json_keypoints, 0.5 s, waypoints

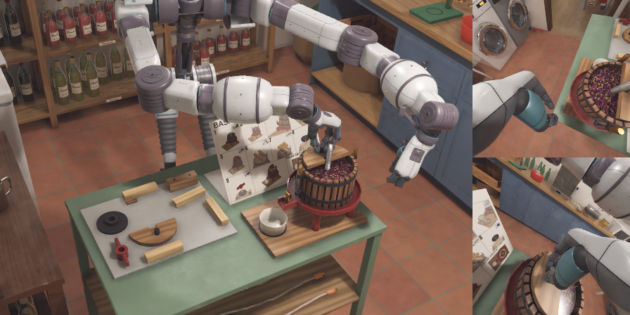R 661 332 263, -2 2 -100, -21 98 3, 6, tips 22 40 153, 30 69 155, 6 65 153. L 820 511 246, -53 -3 -85, -76 47 45, 3, tips 21 -41 153, 24 -76 155, 9 -54 93. Base. Camera 2112 -333 1449, -76 20 -62, 23 97 3
{"right": {"points": [663.3, 329.3, 382.5, 664.1, 319.4, 262.2, 658.4, 345.2, 263.0], "thumb": [21.7, 40.0, 153.1], "index": [30.0, 68.7, 155.2], "middle": [6.3, 64.9, 153.1]}, "left": {"points": [883.2, 515.0, 347.8, 811.1, 516.7, 251.2, 828.9, 505.7, 240.6], "thumb": [21.5, -41.0, 152.7], "index": [23.6, -75.7, 155.5], "middle": [8.6, -54.0, 93.0]}, "base": [0.0, 0.0, 0.000]}

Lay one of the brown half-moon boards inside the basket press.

{"right": {"points": [661.5, 328.7, 359.5, 661.8, 322.1, 239.2, 657.5, 341.6, 239.8], "thumb": [25.0, 57.3, 147.9], "index": [29.0, 53.6, 149.2], "middle": [6.1, 62.1, 151.0]}, "left": {"points": [883.1, 515.0, 347.8, 811.0, 516.7, 251.2, 828.9, 505.7, 240.5], "thumb": [21.4, -40.8, 152.7], "index": [23.5, -75.7, 155.5], "middle": [8.5, -54.7, 92.2]}, "base": [0.0, -0.1, 0.000]}
